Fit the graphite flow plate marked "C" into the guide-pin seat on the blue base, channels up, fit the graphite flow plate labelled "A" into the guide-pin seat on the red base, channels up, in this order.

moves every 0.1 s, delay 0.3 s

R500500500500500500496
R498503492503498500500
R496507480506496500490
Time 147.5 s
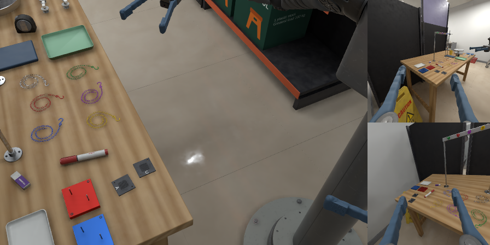C550 R467657477452516414412500548124e579654513 L561652316405508531532516594124e694686319

R493513463511492500500
R491518449516489500493
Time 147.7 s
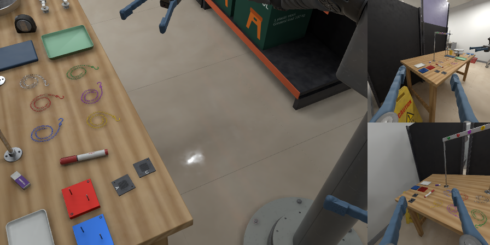C550 R467657477452516414412500548124e579654513 L561652316405508531532516594124e694686319

R489521440519487500500
R488523437521486500494
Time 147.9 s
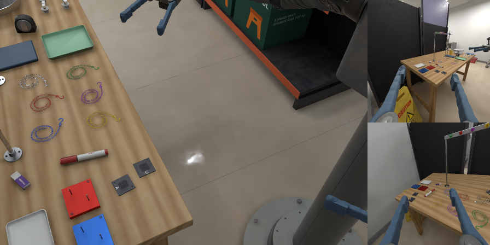C550 R466658474454519413411498546114e578654513 L561652316405508531532516594124e694686319

R489523436521486500500
R490523437522486500494
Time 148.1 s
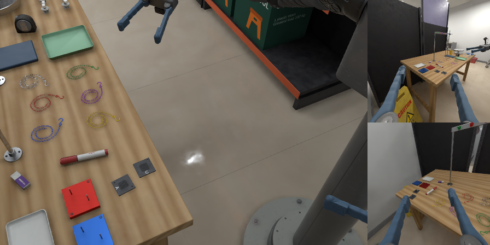C550 R465661466460527413409495541107e575652513 L561652316405508531532516594124e694686319

R492523439522486500500
R494523442522485500494
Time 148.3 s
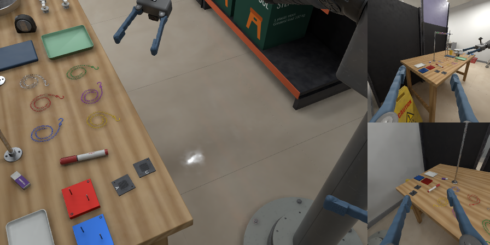C550 R463665456466536413406491533101e570649514 L561652316405508531532516594124e694686319

R496522445521485499500
R498522447521486499494
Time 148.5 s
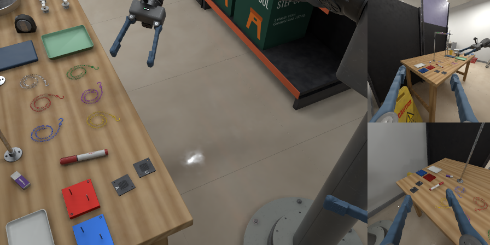C550 R461668446473546416404487524095e563645514 L561652316405508531532516594124e694686319

R500520453519488500500
R502517462516490500500
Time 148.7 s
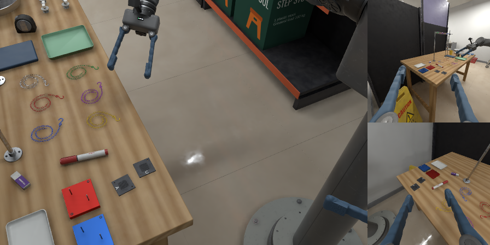C550 R460672436480556420402485514089e555640514 L561652316405508531532516594124e694686319

R503514469513491500500
R503512472511492500500
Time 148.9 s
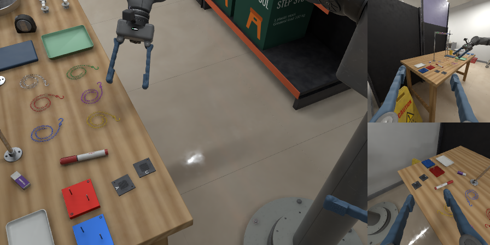C550 R460675428487565425401485505083e546634513 L561652316405508531532516594124e694686319

R503512475510493500494e470465485
R503510479509494500500e477480485
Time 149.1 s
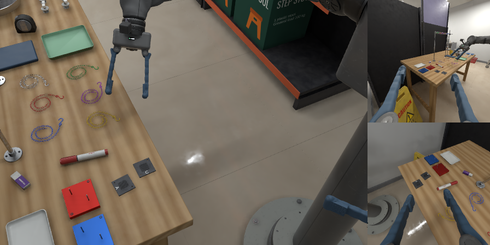C550 R460678422490571431401485498083e539627511 L561652316405508531532516594124e694686319

R504510483508495500500
R504509484508495500500
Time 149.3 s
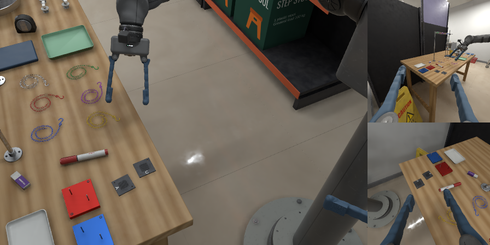C550 R461680417494575435401485492079e534621509 L561652316405508531532516594124e694686319

R505510483508495500500
R505510481508494500494
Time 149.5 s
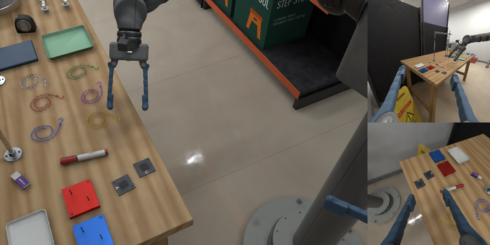C550 R461682414496578438402485488077e529616506 L561652316405508531532516594124e694686319

R509513475512492500500
R513517469516489500493
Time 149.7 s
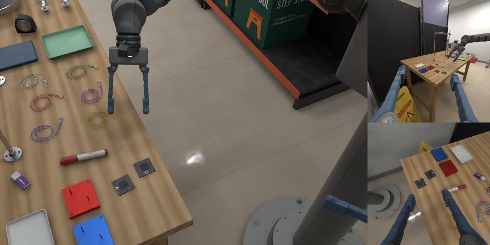C550 R462683411497581441402486485077e527618504 L561652316405508531532516594124e694686319

R516520463519487500500
R517521461521486500494
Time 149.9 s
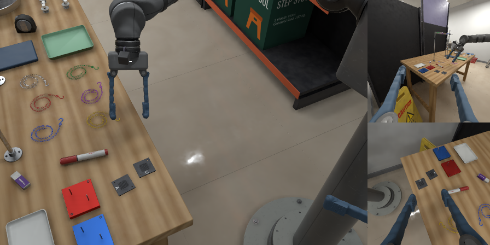C550 R463685409499583445403487481071e526622501 L561652316405508531532516594124e694686319

R517522460521486500500
R517522462521486500500
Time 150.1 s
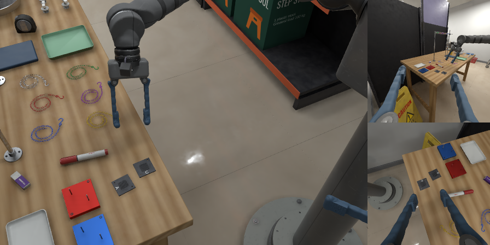C550 R465688404502588452404489475064e523627497 L561652316405508531532516594124e694686319

R515526468517488501500
R511529476513491501500
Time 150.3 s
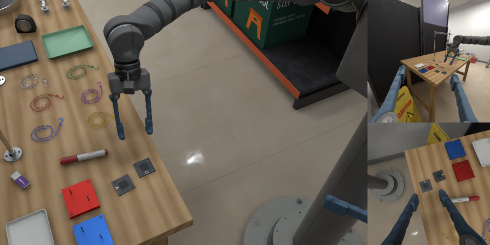C550 R468691398506593463406492466058e518631489 L561652316405508531532516594124e694686319

R507530486508495501500
R504528493504497500497e500515485
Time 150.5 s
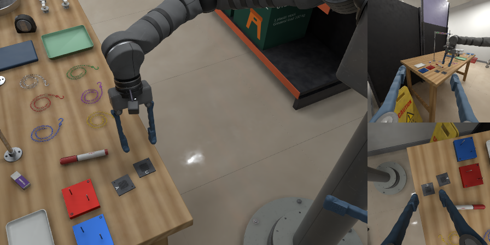C550 R470695392508596474409496459058e514634480 L561652316405508531532516594124e694686319

R501521498
R501515500
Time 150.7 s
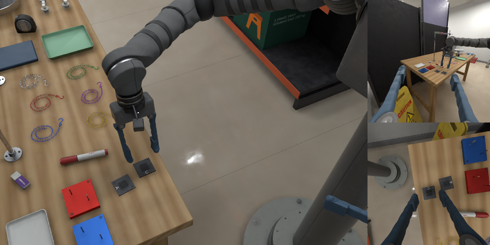C550 R472699388509598481411499454058e511636473 L561652316405508531532516594124e694686319

hold
R500504500500500500497
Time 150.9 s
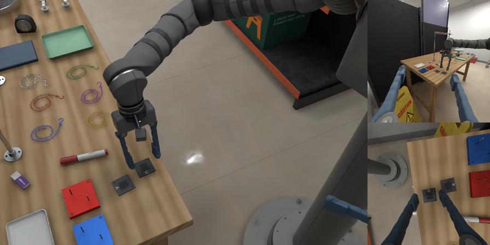C550 R473704387509598483412500453058e510638470 L561652316405508531532516594124e694686319

hold
hold
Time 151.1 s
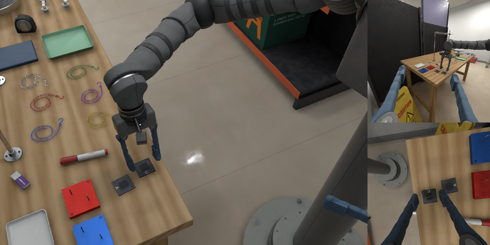C550 R473706387509598483412500452056e511640469 L561652316405508531532516594124e694686319

hold
hold
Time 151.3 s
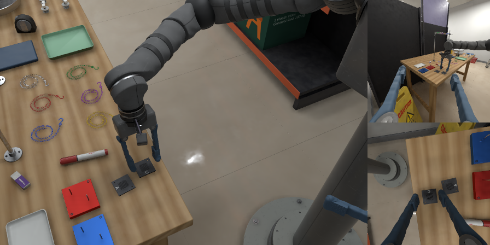C550 R473706387509598483412500452055e511641469 L561652316405508531532516594124e694686319

hold
R500509500500501500500
R500518501
R500524501
R500523501
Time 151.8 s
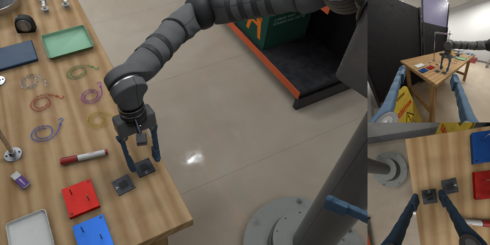C550 R473706387509598483412500452055e511641469 L561652316405508531532516594124e694686319

R500519501
R500515500
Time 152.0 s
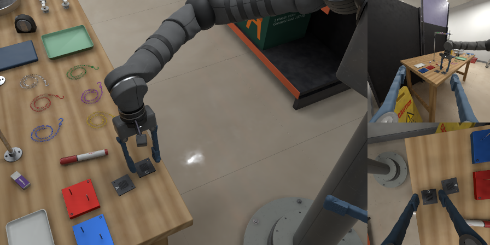C550 R473708387509598483412500453055e511641468 L561652316405508531532516594124e694686319

R500510500
hold
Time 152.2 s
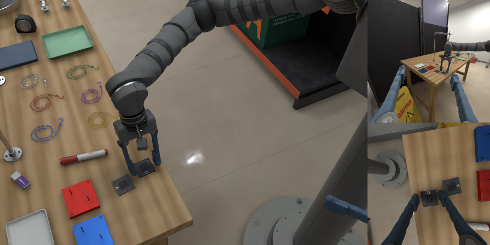C550 R473712387509598483412500453055e512643468 L561652316405508531532516594124e694686319

hold
R500506500500500500490
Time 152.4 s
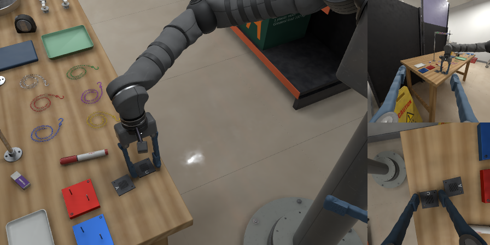C550 R473715387509598483412500453055e512644468 L561652316405508531532516594124e694686319

R500505500500500500490
R500505500500500500490
hold
R501506500500500500490
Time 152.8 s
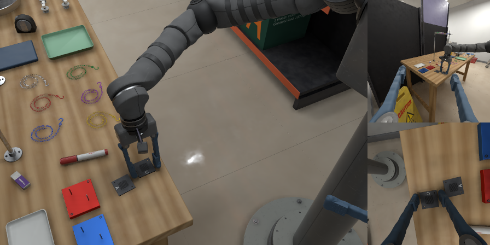C550 R472715387509598483412500453055e512644468 L561652316405508531532516594124e694686319

R501505500500500500490
R501505500500500500490
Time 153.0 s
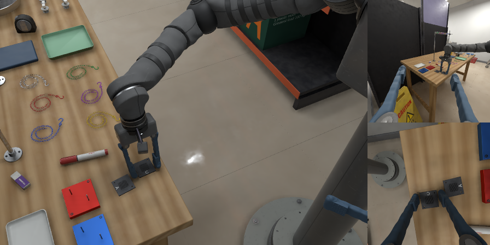C550 R472715387509598483412500453051e512644468 L561652316405508531532516594124e694686319

R501505500500500500490
hold
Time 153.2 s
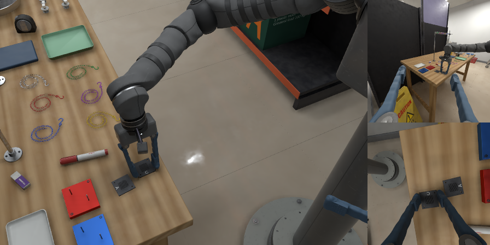C550 R472715387509598483412500453047e512644468 L561652316405508531532516594124e694686319

hold
hold
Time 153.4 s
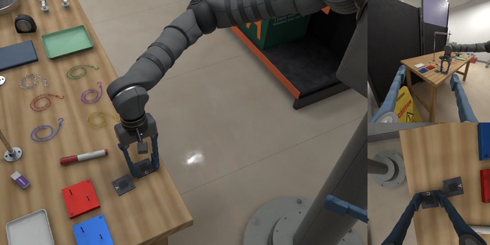C550 R472715387509598483412500453046e512644468 L561652316405508531532516594124e694686319

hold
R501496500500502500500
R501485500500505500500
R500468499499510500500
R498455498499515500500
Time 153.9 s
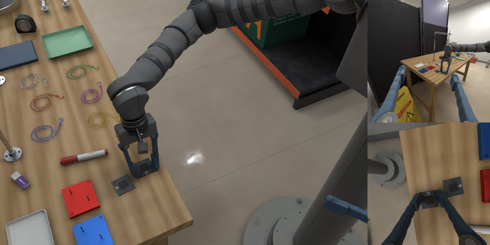C550 R472715387509598483412500453046e512644468 L561652316405508531532516594124e694686319

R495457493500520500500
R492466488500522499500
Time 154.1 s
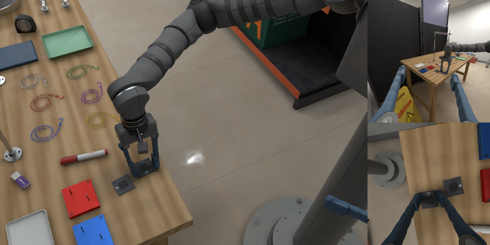C550 R473714387508598483411500455046e512644468 L561652316405508531532516594124e694686319

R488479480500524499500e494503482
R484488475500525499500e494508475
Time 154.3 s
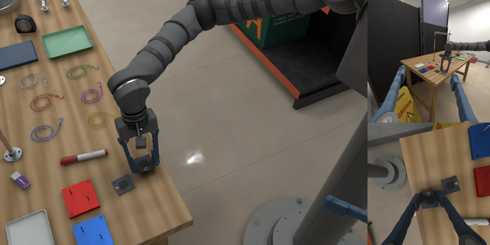C550 R472708387507598482408499461046e512641470 L561652316405508531532516594124e694686319

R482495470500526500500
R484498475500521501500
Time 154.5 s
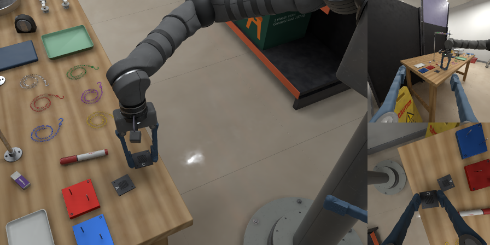C550 R471702386505598481404499472047e511640470 L561652316405508531532516594124e694686319

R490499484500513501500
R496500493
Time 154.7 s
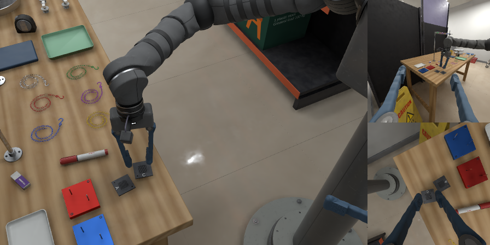C550 R469699382503598481401500485037e510641466 L561652316405508531532516594124e694686319

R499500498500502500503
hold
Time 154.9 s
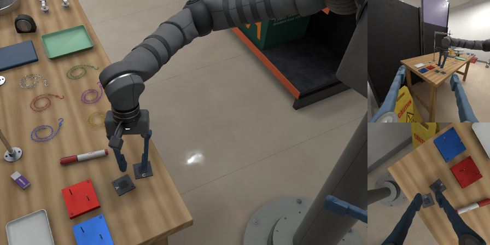C550 R466699377501598481400500499037e509642461 L561652316405508531532516594124e694686319

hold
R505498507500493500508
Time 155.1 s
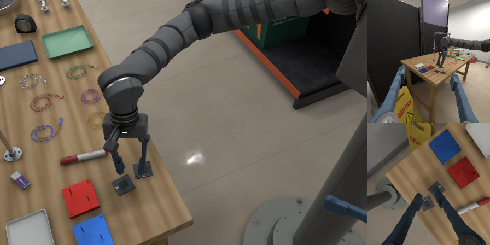C550 R465699376499598481400500503037e509643460 L561652316405508531532516594124e694686319

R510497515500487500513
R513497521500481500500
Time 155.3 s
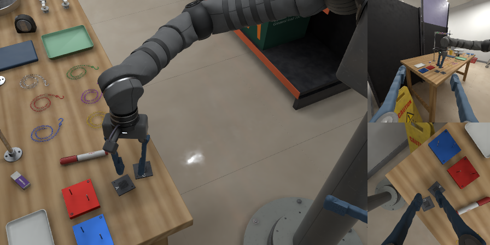C550 R465699376499598481400500504038e509643459 L561652316405508531532516594124e694686319

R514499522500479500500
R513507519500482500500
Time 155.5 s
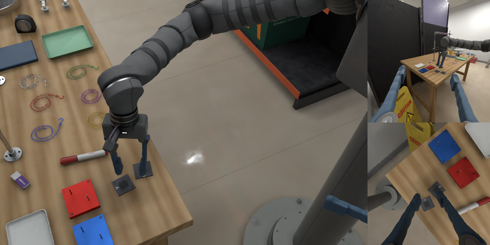C550 R466698376500598481400500503046e509642460 L561652316405508531532516594124e694686319

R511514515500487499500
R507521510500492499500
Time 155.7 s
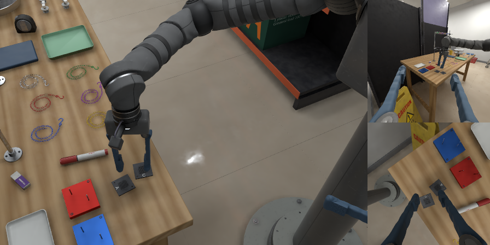C550 R468698379501598481400500494053e509641463 L561652316405508531532516594124e694686319

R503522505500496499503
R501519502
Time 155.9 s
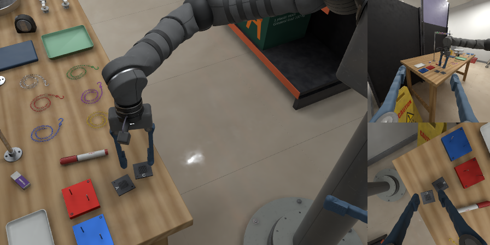C550 R470698382503598481402499482053e510640467 L561652316405508531532516594124e694686319

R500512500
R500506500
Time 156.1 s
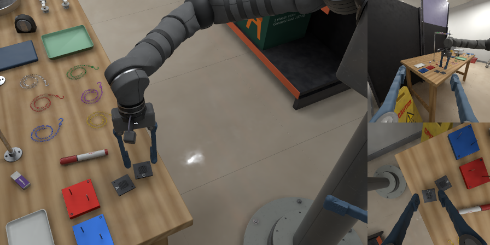C550 R471701384504598481403500477053e511640468 L561652316405508531532516594124e694686319

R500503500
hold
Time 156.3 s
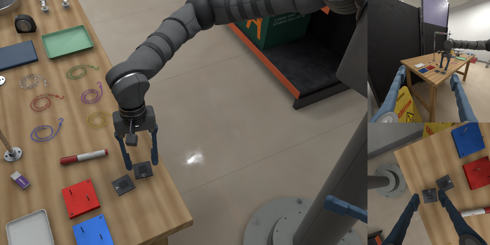C550 R471704385505598481403500476053e511641468 L561652316405508531532516594124e694686319

hold
hold
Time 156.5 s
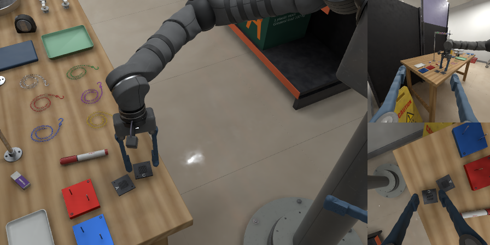C550 R471706385505598481403500476056e511642468 L561652316405508531532516594124e694686319

hold
hold
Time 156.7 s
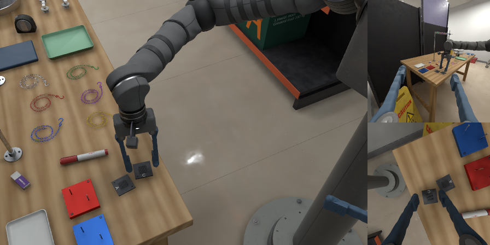C550 R471706385505598481403500476056e511642468 L561652316405508531532516594124e694686319

R500510501
R500518502501499501500
R500524503
R499523502
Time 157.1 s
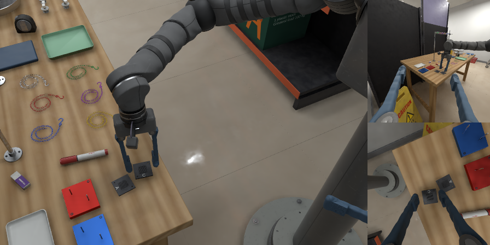C550 R471706385505598481403500476056e511642468 L561652316405508531532516594124e694686319

R499519501
R500515500
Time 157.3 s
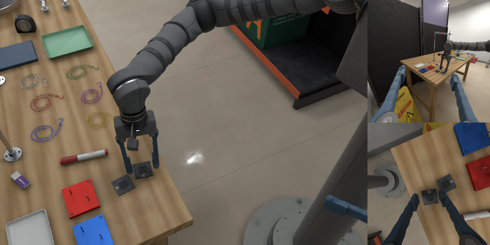C550 R471709385505598482403500475056e512643468 L561652316405508531532516594124e694686319

R500510500
hold
